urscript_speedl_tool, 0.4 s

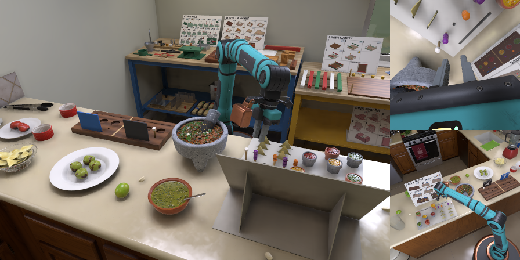R 208 588 867, -18 98 -9, 48 0 -88, 25. Base. Camera 738, -3 54 84, 100 5 0

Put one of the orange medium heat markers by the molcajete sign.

speedl(in_tool([0.119, 0.067, 0.128, 0.00, 0.00, 0.00]), a=5)
rq_move(198)
set_base([0.000, 0.000, 0.000])
